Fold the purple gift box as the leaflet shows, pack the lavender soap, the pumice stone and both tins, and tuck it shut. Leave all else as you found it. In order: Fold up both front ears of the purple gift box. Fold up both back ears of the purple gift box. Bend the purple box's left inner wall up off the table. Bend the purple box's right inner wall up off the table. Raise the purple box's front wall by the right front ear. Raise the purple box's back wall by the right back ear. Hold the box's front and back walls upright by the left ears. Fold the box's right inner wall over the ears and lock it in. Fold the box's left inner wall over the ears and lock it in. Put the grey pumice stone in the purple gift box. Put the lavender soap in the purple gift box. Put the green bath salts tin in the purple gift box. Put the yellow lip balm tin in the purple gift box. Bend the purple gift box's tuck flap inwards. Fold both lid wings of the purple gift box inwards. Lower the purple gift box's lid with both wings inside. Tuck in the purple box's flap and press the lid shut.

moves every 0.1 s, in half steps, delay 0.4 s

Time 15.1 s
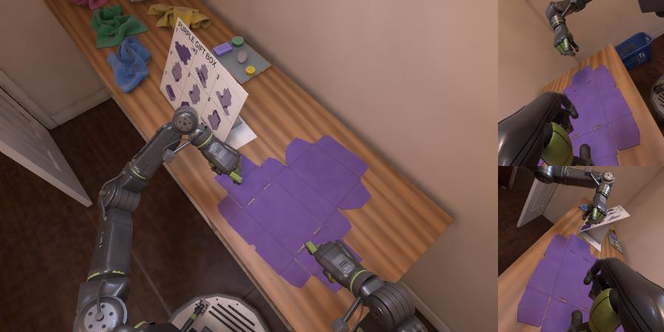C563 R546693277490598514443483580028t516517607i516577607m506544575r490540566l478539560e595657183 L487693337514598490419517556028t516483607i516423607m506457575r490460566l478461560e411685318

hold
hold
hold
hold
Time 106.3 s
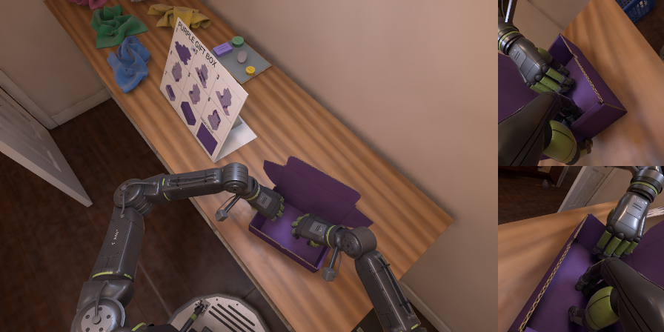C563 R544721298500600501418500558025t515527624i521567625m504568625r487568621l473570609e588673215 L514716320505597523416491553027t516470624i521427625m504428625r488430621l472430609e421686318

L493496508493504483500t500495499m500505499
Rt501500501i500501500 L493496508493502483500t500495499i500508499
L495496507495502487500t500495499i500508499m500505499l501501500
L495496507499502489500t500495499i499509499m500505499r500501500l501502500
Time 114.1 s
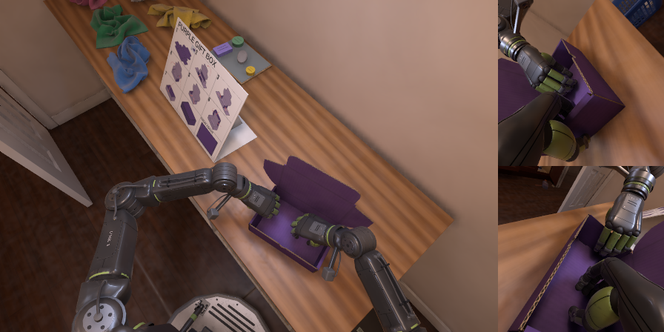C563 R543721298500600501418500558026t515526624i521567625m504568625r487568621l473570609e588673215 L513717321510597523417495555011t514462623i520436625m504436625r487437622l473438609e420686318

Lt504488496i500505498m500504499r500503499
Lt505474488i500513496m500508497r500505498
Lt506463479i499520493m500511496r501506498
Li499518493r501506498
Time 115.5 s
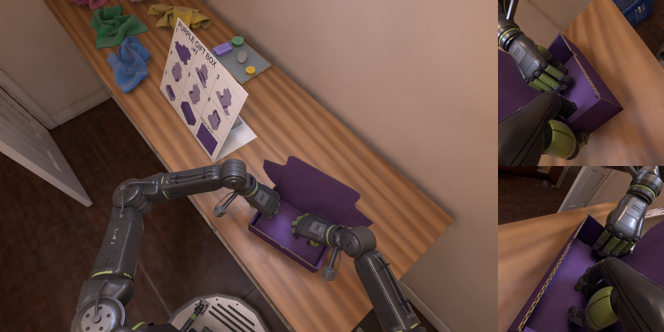C563 R543721298500600501418500558026t515526624i521566626m504568625r487568621l473570609e588673215 L512717321501598521416489553004t515459622i521440624m504440624r488439621l473439609e422685319

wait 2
L503498496497502495500
L502498499495504487500
Rt500499501 L500498500491504480500
Ri501500500 L498496501492504477500r501507497
L498494501492504477500t506468481l500503499
L499494503492506477500
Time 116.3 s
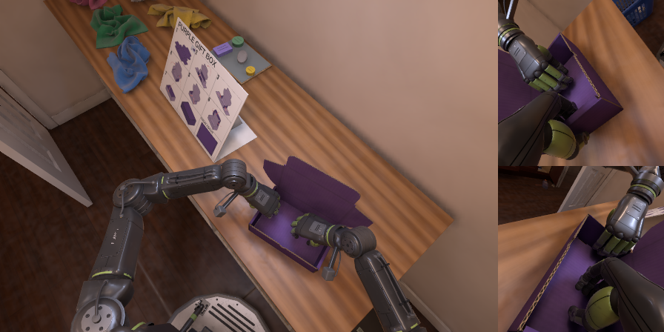C563 R543721298500600501418500558026t516527624i521568625m504568625r487568621l473570609e588673215 L512717321503598520416492554004t515458622i521440624m504440624r488440621l473439609e420686318

Ri500499500 L499492503493504479500
L501490502496502480500
L501490502497502481500t505470482r500508497l502505499
L501490502497502481500
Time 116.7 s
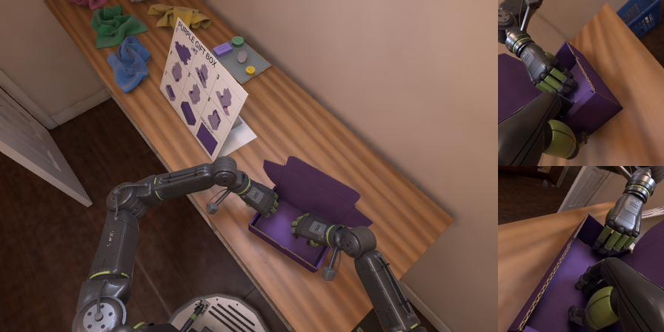C563 R543721298500600501418500558026t515527625i521568625m504568625r487568621l473570609e588673215 L512717321516598514417505556003t515458622i521440624m504439625r488439621l473438609e416689317

L502490504497502481500
L502490504499502480500
L501492502499500485500
L501490502499498489500
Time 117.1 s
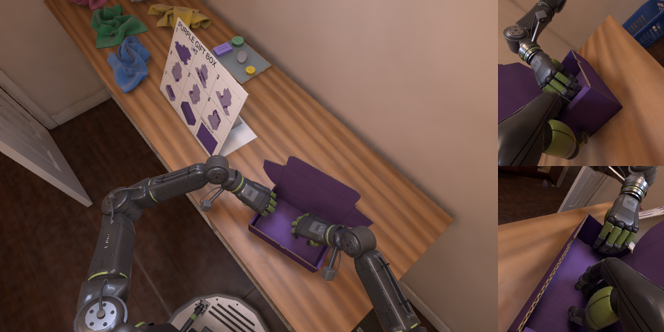C563 R543720298500600501418500558026t515526625i521568625m504568625r487568621l473570609e588673215 L512717321529595509421518559003t516457621i521440624m504439625r488439621l472437610e411693315

Ri499499500 L501490502
hold
hold
Rt501499500 L502496504514498488500t502475488i499513495m500508496l502505499
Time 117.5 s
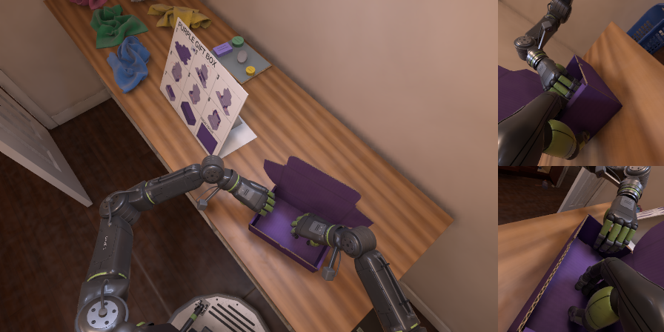C563 R543720298500600501418500558026t515526625i521568625m504568625r487568621l473570609e588673215 L512717321538592506425527561003t516458622i521440624m504440625r487439622l473436610e409696314

L503500505526496481500t500483493i499509497m500505497r501507497l502504499
L502502504532496479500t498488496i499506498m500504498r501506498l502505498
Ri501500500 L502504504534496479500t497491497i499503499m500503499l501504499
L503510505535494481500t497492497i500502499m500502499r500505498l500503499e466504487
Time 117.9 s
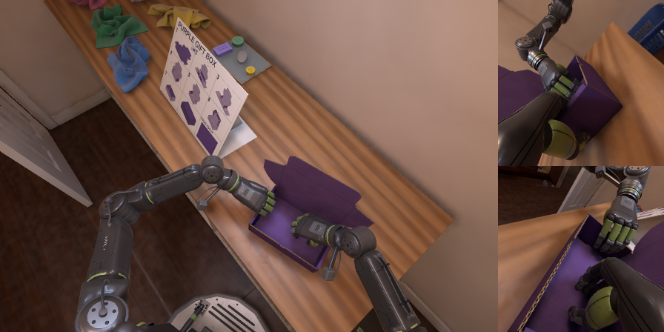C563 R543720298500600501418500558026t515526625i520567625m504568625r487568621l473570609e588673215 L513717322540591510426526562003t517458622i521440624m504440625r487439622l473436610e408696313

L504512507533494485500t497494498i500501500m500501499l500502499
L503516505521496489500t496495498i500501500
L502522504512498493500t497496499i499500500
L499530503i500499500m500501500r501504498l500501500
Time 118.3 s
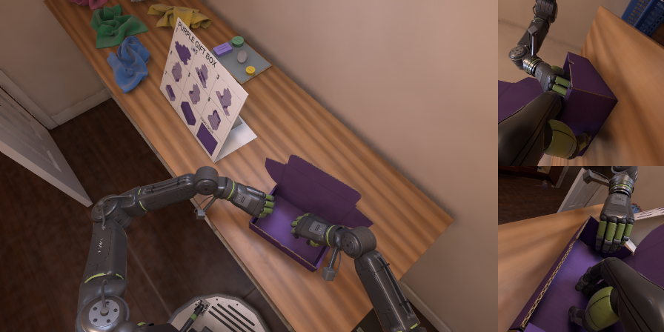C563 R543721298500600501418499558025t514527624i521567625m504568625r487568621l473570609e588673215 L514717323551579533427520566005t517460623i521440624m504440625r488439622l474437609e402697311

L499538503i500499500l499500500
Rt503498501i501501500 L499546503t501493498i500502500m500502500r500501500l498499500
L499550503
Lr500501500
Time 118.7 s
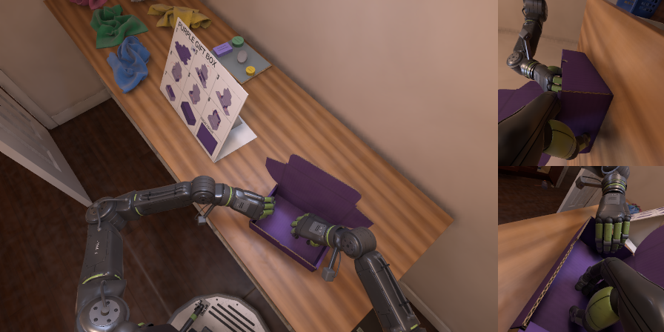C563 R543721298500600501418499558025t514527624i521567625m504568625r487568621l473570609e588673215 L514716324555573541427518566007t515461623i521440624m504439624r487439621l475436609e400698310

Rt504498502
Lr500502499
Rt504497502
Ri499500500 L499546503
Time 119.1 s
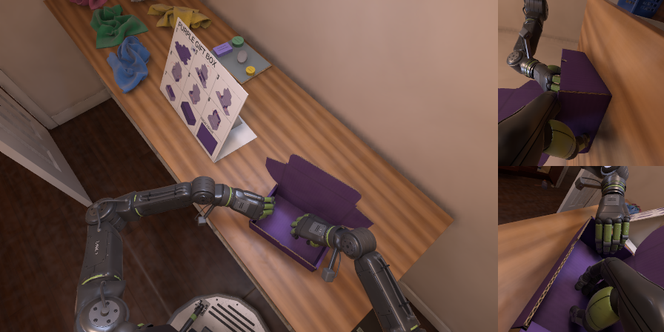C563 R543721298500600502418499558025t514527624i521567625m504568625r487568621l473570609e588673215 L514717324555573540427519566006t514461623i521440625m504440625r487438622l473435609e400698310

hold
Rt504496501 Lt502494498
Lr500501500
hold
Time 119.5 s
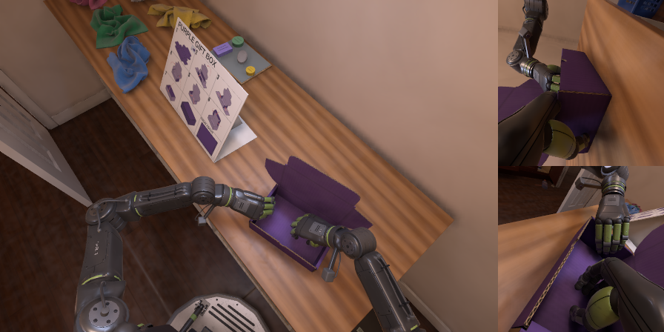C563 R543721298500600501418499558025t513528624i522568625m504568625r487568621l473570609e588673215 L514717324555573540427519565006t514461623i521440625m504440625r487438622l473435609e400698310

Rt504495502 Li500501499
Lr500502499
Rt505495502
R502502499 L500540504
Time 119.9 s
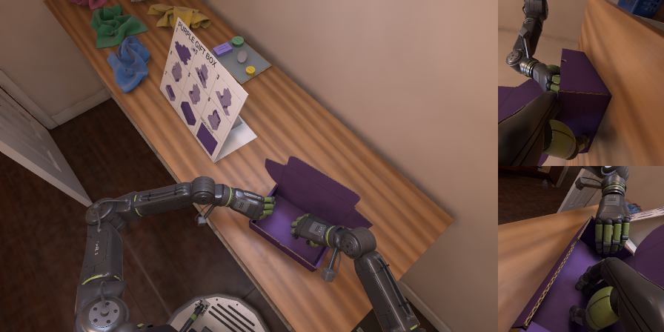C563 R543721298500600501418500558025t513528624i521568625m504568625r487568621l473570609e588673215 L514717324555573540427519565006t514461623i521440625m504440625r487438622l473435609e400698310

R501458502 L501532506505504502500
R501414506e502456504 L501524506
R502392508t498501499e498446505 L502516508506504499500
R504396498501504502500t497503499e498446501 L505508509506504499500
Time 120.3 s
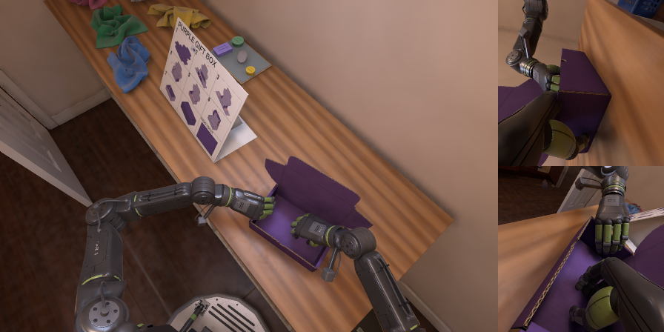C563 R543720297501600500418500557026t515527625i521567625m504568625r487568621l473570609e588673215 L514717324555573540427519565006t514461623i521440624m504440625r487438621l473435609e400698310

R508400485501512502500 L504502507504504500500r501501500
R515424460500522500500 L485500510
R523448438500530500500 L463502520t500494498
R527470424500534500500 L450504525502498499500e457484484
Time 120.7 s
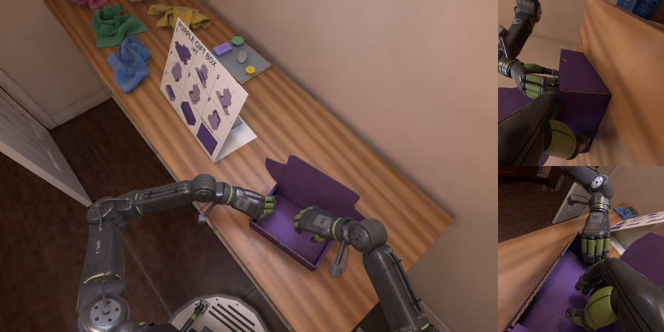C563 R544700299499600501419499559028t516524625i521567625m504568625r487568621l473570609e588663216 L515717326556573540428518568007t515461623i521440624m504440625r487439621l473435609e401698310

R528474421500536500500 L448502526
R529478423500536500500 L449504527500498500500
R529480423498538501500 L447504528500498500500
R527478424498536501500 L448502530500498500500
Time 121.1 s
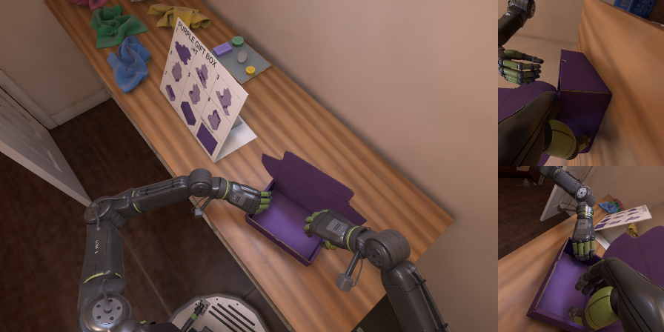C563 R548689289499600501430499572027t515526625i521567625m504568625r487568621l473570609e591657207 L510717329556573540429517568007t515461623i521440624m504440625r488438622l473435609e398698310

R527478424500536500500 L448502530500498500500
R519484447500526500500 L448502530502498499500t499494498
R508492477 L449502527503498501500t499495498
R501498497 L464502522t500498500i500501500m500501500
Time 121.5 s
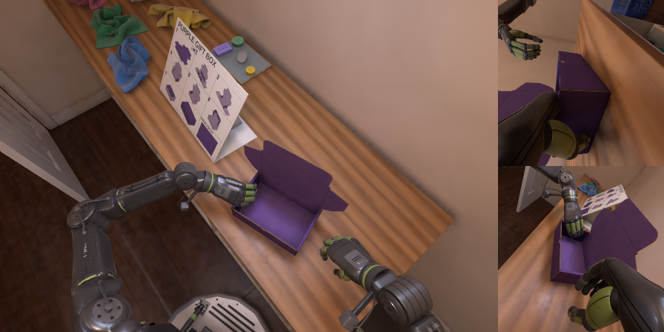C563 R555684270499600501456499590027t515526625i521567625m504568625r487568621l473570609e595654182 L498717336555573541427517567007t515461623i521439624m504440625r488439622l473435609e387694306

L485500510500498500500t500501500i500499500m500499500r500499500
L499482498495496507500t500503500i500497500m500497500r500497500l500497500
L502458495485494519500t500504500i500495500m500495500r500495500l500495500
L501442493480492527500t500509500i500493500m500494500r500494500
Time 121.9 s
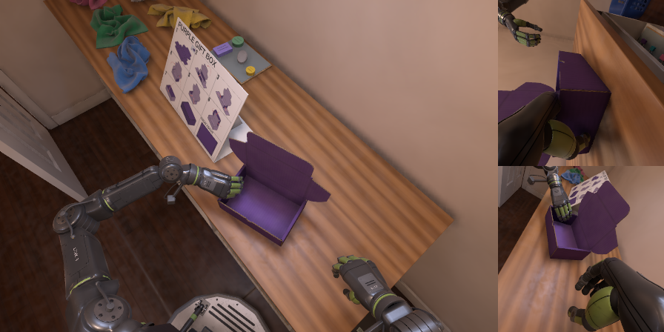C563 R557681263499600501467498594027t515526625i521567625m504568625r487568621l473570609e595655174 L488717342554573543426517565007t515461623i521439624m504440625r488439622l473435609e382692303

L501444493478492530500i500497501m500496500r500496500
L501448493477494528500t500507501
L499452494474496528500
L499456494474498528500e550470530
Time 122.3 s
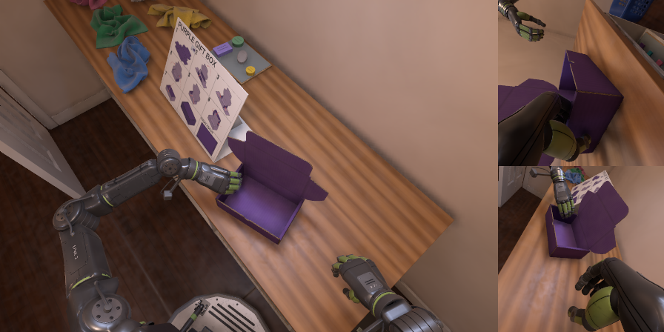C563 R557682264499600501466499594027t515526625i521567625m504568625r487568621l473570609e595655174 L487711342545580538423514562014t515465623i521436624m504436625r488435622l473432609e383689305

L499456494473498526500t500501500i500499500
L498456492475494525500
L497458490475490525500
L492462486479482520500
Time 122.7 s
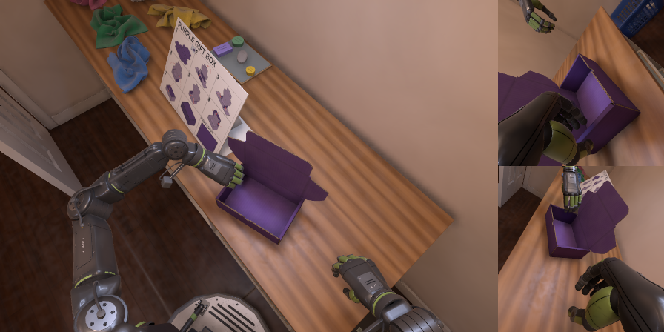C563 R557682264499600501466499594027t515526625i521567625m504568625r487568621l473570609e595655174 L486701340525594524418507557025t515473624i521433625m504433625r488432622l473430609e393684312

L486470483484474513500
L482478480490468507500
L481482478495464503500
L481488478498462501500
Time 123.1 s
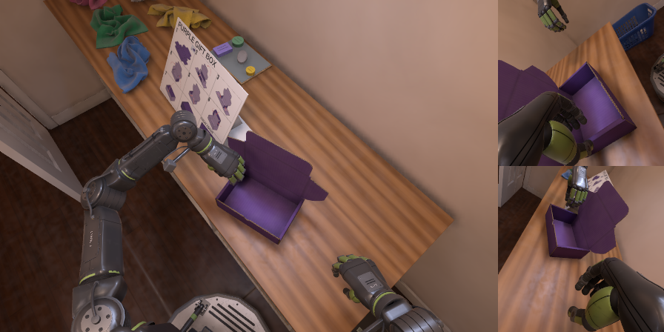C563 R558682264499600501466499594027t515526625i521567625m504568625r487568621l473570609e595655174 L485693338506600506414502551026t515473624i521433625m504433625r488432622l473430609e404677317

L481490478500462500500
L482490480500462500500
L483490477500462500500
L483490477500462500500
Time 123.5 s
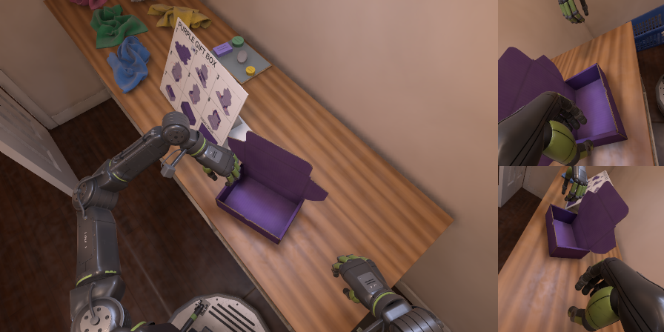C563 R557682264499600501466499594027t515526625i521567625m504568625r487568621l473570609e595655174 L481688333500600500403500524026t515474624i521432625m504433625r488432622l473430609e398674315

L484490479500464500500
L482490480500464500500
L481490478500462500500
L487490484500472500500
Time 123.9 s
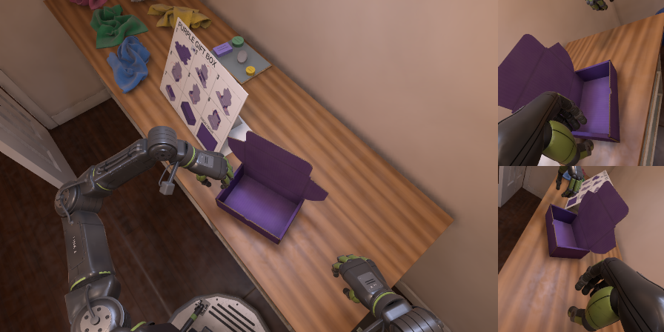C563 R557682264499600501466499594027t515526625i521567625m504568625r487568621l473570609e595655174 L477687329500600500400500496026t515474624i521432625m504433625r488432622l473430609e389673312

hold
hold
hold
hold
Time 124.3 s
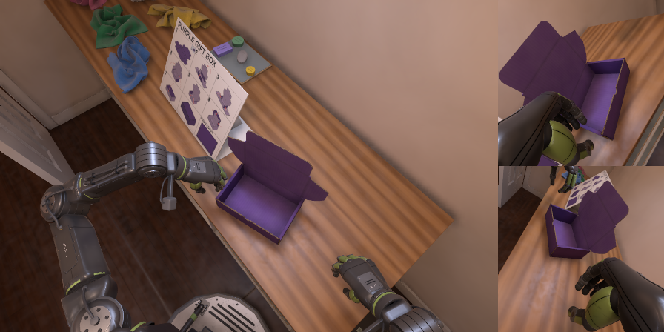C563 R557682264499600501466499594027t515526625i521567625m504568625r487568621l473570609e595655174 L474685325500600500404500472026t515474624i521432625m504433625r488432622l473430609e384671309

hold
L498498496
R500496496 L497498495
hold
hold
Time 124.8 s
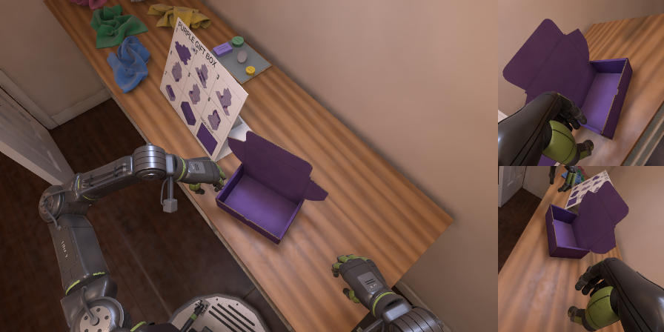C563 R557682264499600501466499594027t515526625i521567625m504568625r487568621l473570609e595655174 L474685325500600500405500470026t515474624i521432625m504433625r488432622l473430609e384671309

R499498498
hold
hold
Lt500504501i501495501m500497500r500501500
Lt500516502i501482502m501488502r500512493l501505499
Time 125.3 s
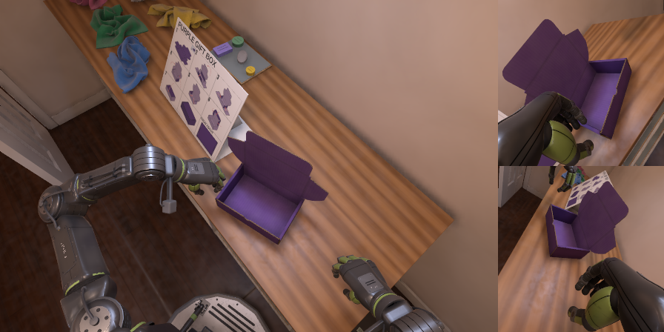C563 R557681263499600501466499594027t515526625i521567625m504568625r487568621l473570609e595655174 L473685324500600500405500470026t515474624i521432625m504433625r488432622l473430609e384671309

Lt500529501i502471501m501474502r501524476l504519489
Lt500533498i502471499m502467500r502526457l507532468
Lt500524497m502473498r501514457l505525459
Lt500513497i501489497r500504470l502510467
Lr501500487l500500481
Lr501500495l500499494
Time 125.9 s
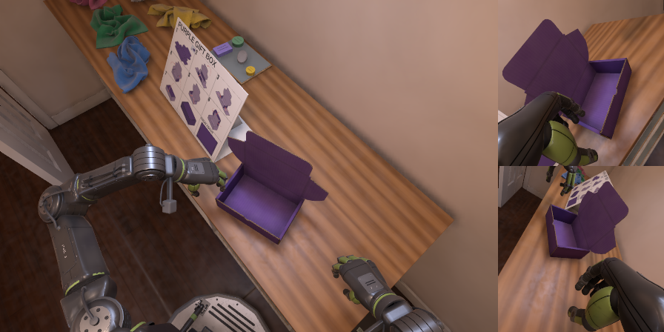C563 R557681263499600501466499594027t515526625i521567625m504568625r487568621l473570609e595655174 L473685324500600500405500470067t515494626i522410628m504415628r489451606l476444603e384671309

Li500499500
Ll500500498
Lr500500499
hold
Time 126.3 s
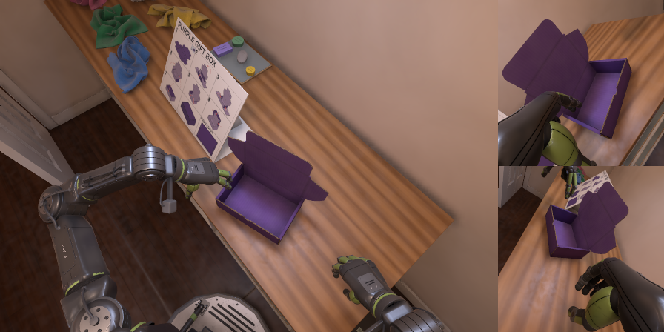C563 R557681263499600501466499594027t515526625i521567625m504568625r487568621l473570609e595655174 L473685324500600500405500470096t515512623i524394624m506394625r490460567l479461562e384671309

Rt500496501i501506502m500502501r501499500
Rt499485502i501517503m500512502r501488493l501494499
Rt500472500i502530501m501526502r502475476l504480489
Rt500468498i502530498m502532500r502473455l507468468
Rt500476496i502521496m502527498r502485457l506475458
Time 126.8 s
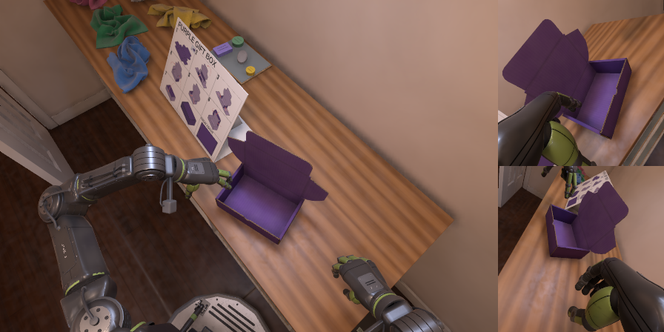C563 R557681263499600501466499594028t515525625i521569626m504568625r487567621l473570609e595655174 L473685324500600500405500470096t515512623i524395625m506394625r490460566l479461560e384671309

Rt500487497l502490467
Rr500503490l500500481
Rr500501496l500501494
Rr500501497
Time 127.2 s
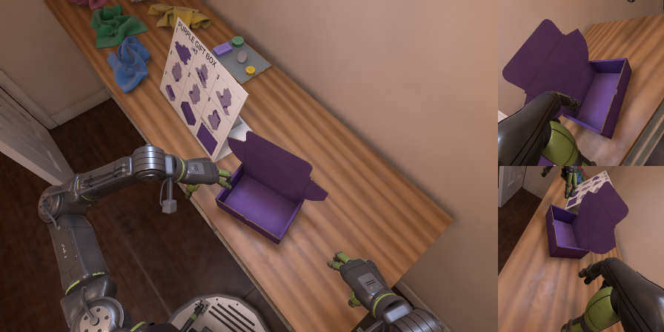C563 R557681263499600501466499594093t515492624i523601626m506600627r490538579l479538580e595655174 L473685324500600500405500470096t515512623i524395625m506394625r490460566l479461560e384671309

Rl500500498
Rr500500498
hold
R499496498l500501499 L499496498e497494499
R499490498e499488498 L499488498e496484497
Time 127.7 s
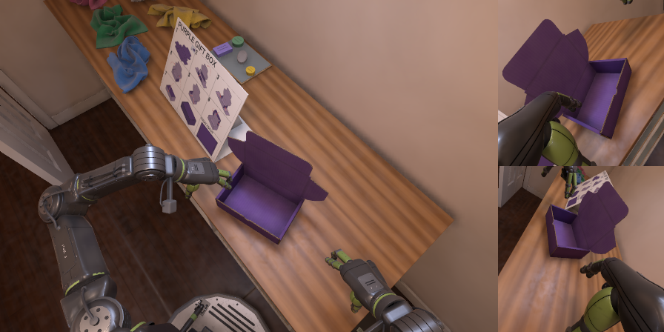C563 R557681263499600501466499594096t515488623i524605624m506606625r490540568l479538562e595655174 L473685324500600500405500470096t515512623i524395625m506394625r490460566l479461560e384671309

R499480498e499476498 L499478498e497478499
R501470497e499468498 L502470499e499470498
R501462497e500464500 L502464499e500464500
R500452500e501456502 L499452498e500458500
R500446500e499452503 L499446498e503454501
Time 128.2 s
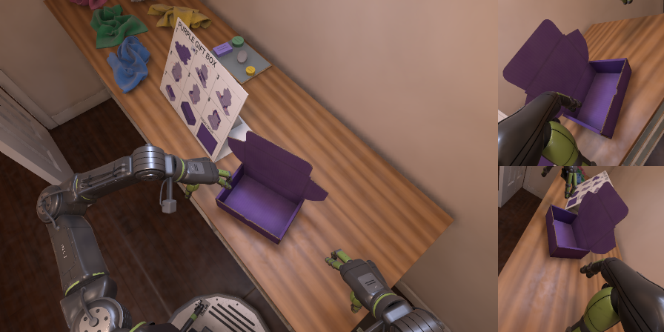C563 R557681263499600501466499594096t515488623i524605624m506606625r490540566l478539560e595654174 L473684324500600500405500470096t515512623i524395625m506394625r490460566l479461560e383669309

R499448498e499456503 L499448498e503456501
R499454498e501460502 L499454498e501460502
R499460498e500458500 L499458498e500460500
R499458498e500456500 L501458497e499458498
